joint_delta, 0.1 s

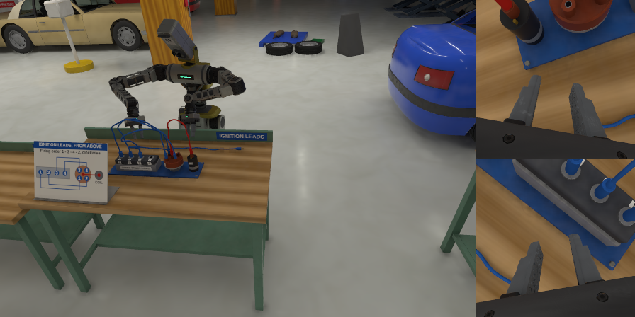R joints 84 47 -91 101 -106 58 -4, 531 -143 146, 40 29 -87, 84 -49 22, 33. L joints 98 43 -109 125 -125 80 66, 447 161 153, 51 11 -85, -30 -90 -30, 35. Torso joints 475. Base. Camera 1846 969 1013, -78 -29 -55, -31 95 -6

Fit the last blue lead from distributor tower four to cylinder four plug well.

R521475479491508565461502 L521528474499557484392501 T501 B500500500
